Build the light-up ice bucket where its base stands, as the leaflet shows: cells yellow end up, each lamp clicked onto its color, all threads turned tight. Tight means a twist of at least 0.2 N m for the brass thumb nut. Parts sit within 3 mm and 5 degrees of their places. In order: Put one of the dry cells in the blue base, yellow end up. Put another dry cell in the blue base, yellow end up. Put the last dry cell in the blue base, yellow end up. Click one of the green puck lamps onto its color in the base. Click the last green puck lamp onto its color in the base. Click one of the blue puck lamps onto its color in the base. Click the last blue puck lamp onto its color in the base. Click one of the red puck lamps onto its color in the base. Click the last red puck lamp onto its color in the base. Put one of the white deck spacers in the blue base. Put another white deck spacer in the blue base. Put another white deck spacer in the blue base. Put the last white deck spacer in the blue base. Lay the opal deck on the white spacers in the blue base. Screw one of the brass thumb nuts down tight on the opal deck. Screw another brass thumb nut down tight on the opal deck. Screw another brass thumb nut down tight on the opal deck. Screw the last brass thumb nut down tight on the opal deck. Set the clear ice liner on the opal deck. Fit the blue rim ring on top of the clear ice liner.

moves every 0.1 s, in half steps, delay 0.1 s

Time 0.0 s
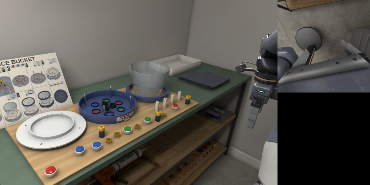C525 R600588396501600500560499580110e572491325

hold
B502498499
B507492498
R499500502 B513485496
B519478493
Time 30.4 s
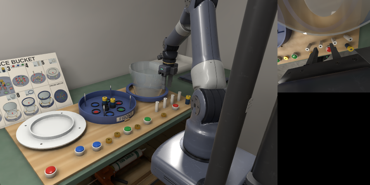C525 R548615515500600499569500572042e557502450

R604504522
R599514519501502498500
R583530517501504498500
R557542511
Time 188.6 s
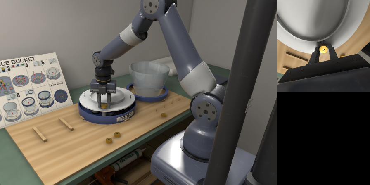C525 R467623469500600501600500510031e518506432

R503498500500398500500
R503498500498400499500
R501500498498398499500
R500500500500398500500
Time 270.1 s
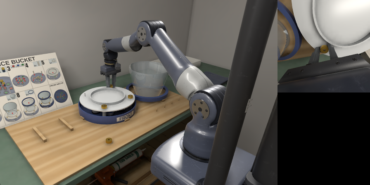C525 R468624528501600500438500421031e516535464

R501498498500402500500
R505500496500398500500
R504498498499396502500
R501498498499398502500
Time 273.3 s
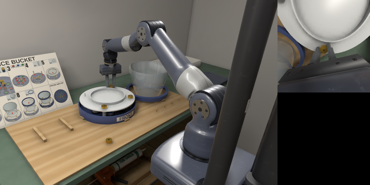C525 R468624527500600500411500455025e516535464

hold
R503498500500546500500
R503498500501590498500
R504498501501604498500
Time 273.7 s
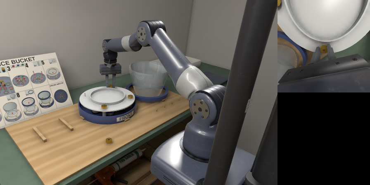C525 R467624527500600500403500475024e516535464

R504498501501606498500
R504498501501604498500
R506498502501602498500
R506498502500604497500
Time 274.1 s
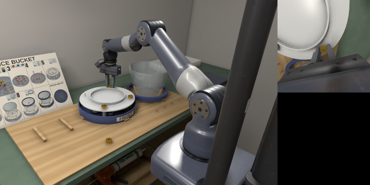C525 R467624527500600500414500551024e516534464

R507498501500606497500
R507498501500604497500
R507498501500604497500
R508498499500606497500
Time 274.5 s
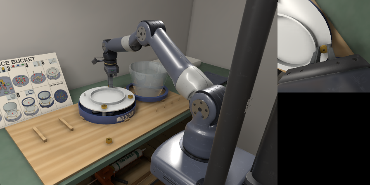C525 R467624528499600501476499597024e516534464

R508498499498606499500
R508498499498606499500
R507498498500604497500
R508498496498604499500
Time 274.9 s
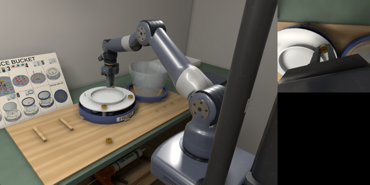C525 R467624528499600501552499585024e516534464

R508498496498606499500
R508498496497604498500
R506498495498604499500
R506498495498604499500
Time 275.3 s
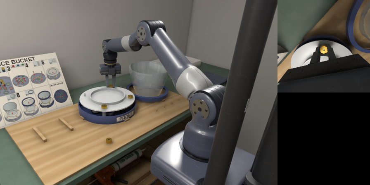C525 R467624528500600501597500523024e516534464

R506498495498606499500
R505498496498604499500
R504498495498604499500
R504498495498606499500
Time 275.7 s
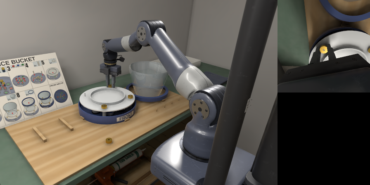C525 R468624528501600501584500447024e516534464

R504498495497604500500
R502498497498604499500
R502498497498604499500
R502498497500606500500
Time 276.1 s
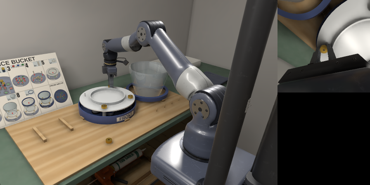C525 R468624528501600500522500402024e516535464

R502498497500604500500
R501498498500602500500
R501498498500598500500
R503498500500560500500
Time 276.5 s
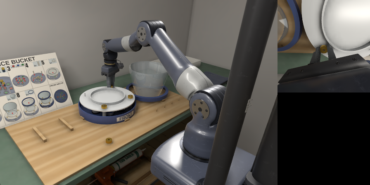C525 R468624527501600500446501416024e516535464

R503498500500520500510
R503498500500504500507
hold
hold
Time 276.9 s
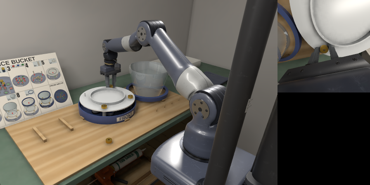C525 R468624528501600500432501427034e516535464

R501498498500492500500
R501498498500456500500
R501498498500418500500
R501498498500400500500
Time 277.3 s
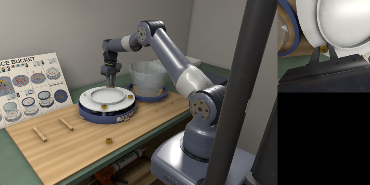C525 R468624528501600500450501413031e516535464

R505498496498396499500
R504498498499398502500
R503498500499398502500
R504500498500398500500
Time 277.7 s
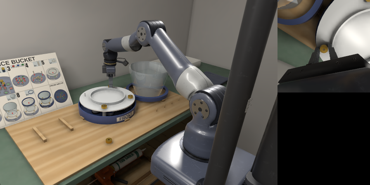C525 R468623528500600500526500403031e516535464

R502500497500398500500
R501498498500396500500
R501498498500396500500
R501498498500398500500
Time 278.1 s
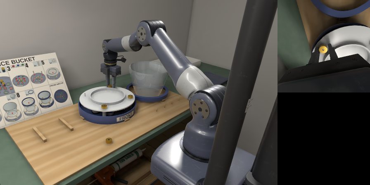C525 R468624528501600501587500450031e516534464

R501498498500398500500
R501498498500398500500
R502498501499398502500
R502498501499400502500
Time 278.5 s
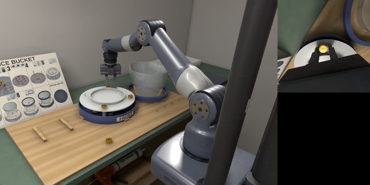C525 R468623527501600501597499526031e516534464

R501500498500400500500
R501498498500396500500
R501498498500398500500
R503498500500396500500
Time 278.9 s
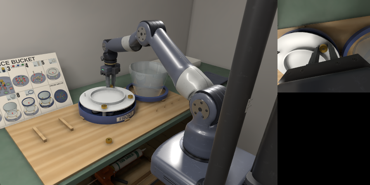C525 R468624528500600500551500586031e516535464

R504500498500396500500
R504498498500400500500
R501498498500398500500
R501498498500398500500
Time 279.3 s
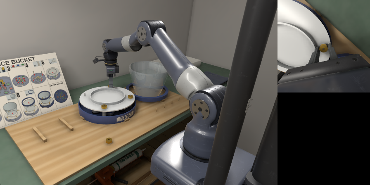C525 R468623528500600501475500597031e516535464

R502500497500398500500
R501498498499398502500
R501498498499398502500
R503498500500398500500
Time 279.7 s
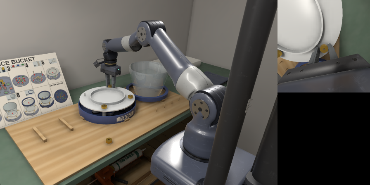C525 R468624528500600500414500551031e516535464

R503498500500398500500
R501498498500396500500
R501498498500404503469
R501498498500436503500
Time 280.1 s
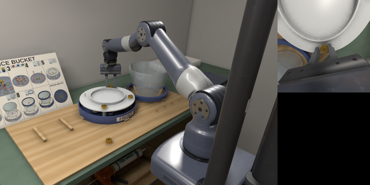C525 R468624528501600500403501476031e516535464

R503498500500470500500
hold
hold
R503498500500544500500
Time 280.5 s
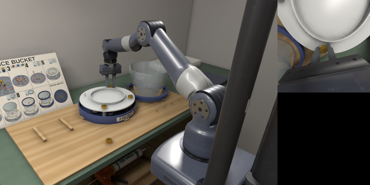C525 R467624528500600500411500455026e516535464

R503498500501588498500
R504498501501602498500
R504498501500604500500
R506498499501602498500
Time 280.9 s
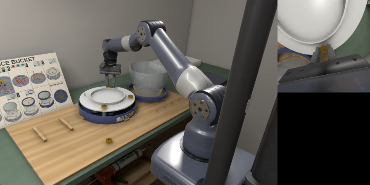C525 R467624527500600500403500525026e516535464

R506498499500604497500
R506498499498604499500
R506498499498602499500
R506498499500604497500
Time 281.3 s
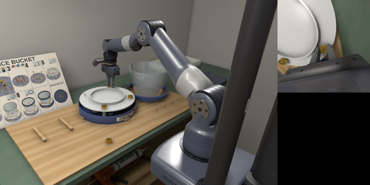C525 R467624528499600500442500581026e516534464

R506498499500602497500
R506498499500602497500
R506498499498604499500
R507498498498604499500
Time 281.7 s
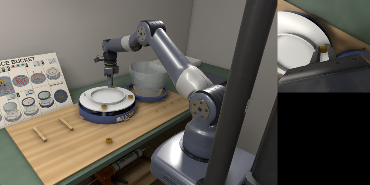C525 R467624528500600501517499599026e516534464

R507498498498602499500
R504498498500604500500
R503498500501602498500
R503498500500602497500
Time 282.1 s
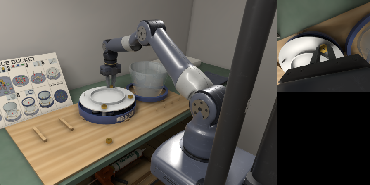C525 R468624527500600501582500558024e516534464

R504498501500604500500
R504498501500604500500
R504498501500604500500
R504498501501604498500
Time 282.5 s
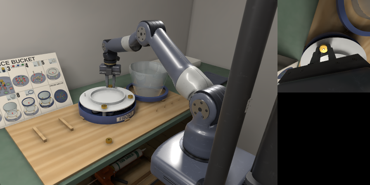C525 R467624527500600500599500483024e516535464

R506498499501602498500
R506498499500602500500
R506498499498604499500
R506498499500604497500
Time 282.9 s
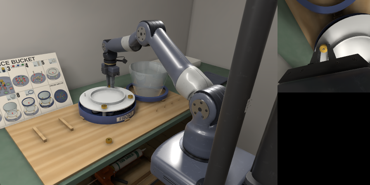C525 R467624528500600500557500418024e516534464

R506498499500602497500
R507498498500604497500
R507498498498604499500
R507498498498602499500
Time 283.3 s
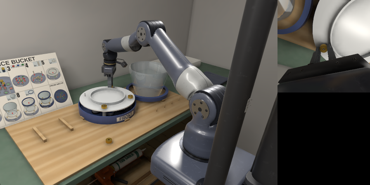C525 R467624528500600500482500402024e516535464

R507496498498596499500
R507496498498562499500
R507496498498522499510
R507496498498504499507
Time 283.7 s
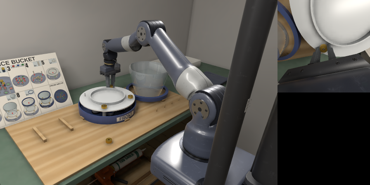C525 R467624528500600501433500426024e516534464

hold
hold
R500500497500492500500
R500500497500456500500
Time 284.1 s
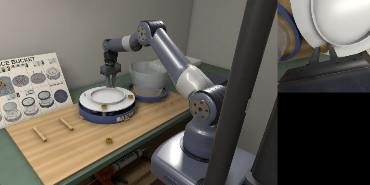C525 R468624528500600500433500426031e516535464

R501498498500416500500
R503498500500400500500
R505500496500396500500
R504498498500396500500
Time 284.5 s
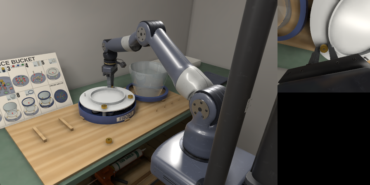C525 R468624528501600500497500400031e516535464

R501498498500398500500
R502500497500398500500
R504500498498398499500
R503498500499396502500
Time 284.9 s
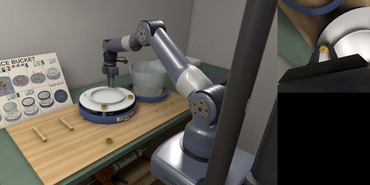C525 R468624528501600501561500421031e516534464

R501498498499398502500
R501496498500396500500
R501498498500396500500
R501500498500396500500
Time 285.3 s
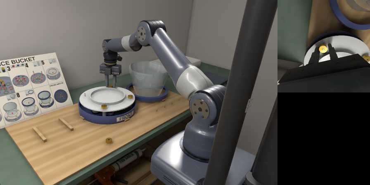C525 R468624528501600501599499487031e516534464

R503498500500398500500
R501498498500400500500
R500498500499398502500
R501498498499398502500
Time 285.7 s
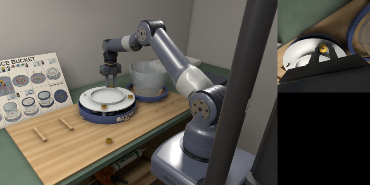C525 R468624528501600501579499561031e516534464

R503500500500398500500
R503498500502398501500
R504500498500398500500
R502498497500396500500
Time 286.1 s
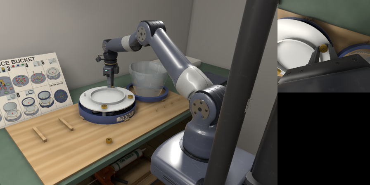C525 R468624528500600500513500599031e516534464

R501498498500398500500
R501498498500398500500
R505500496500398500500
R501498498500398500500
